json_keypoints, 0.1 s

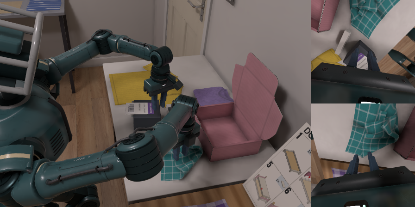R 514 -73 85, 0 -1 -100, 92 39 -1, 28. L 487 134 142, -1 -1 -100, -94 -34 1, 26. Base. Camera 249 -710 830, 20 76 -61, 97 -23 3
{"right": {"points": [514.5, -71.9, 205.4, 492.4, -82.7, 85.5, 536.2, -63.9, 85.3]}, "left": {"points": [488.3, 135.2, 262.3, 465.3, 126.3, 142.6, 508.4, 141.8, 142.0]}, "base": [0.0, 0.0, 0.000]}

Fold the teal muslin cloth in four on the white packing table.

{"right": {"points": [503.5, -74.2, 203.4, 480.2, -82.2, 83.5, 526.0, -68.9, 83.3]}, "left": {"points": [488.6, 123.0, 253.3, 464.8, 116.6, 133.6, 509.3, 127.4, 133.0]}}
